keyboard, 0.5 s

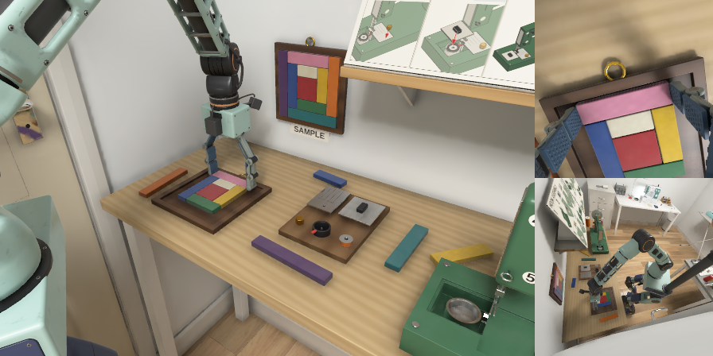R -102 464 804, 0 100 1, 79 0 -61, 111. Base. Camera 1248, -2 51 86, 100 3 0

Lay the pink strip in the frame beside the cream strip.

> z15
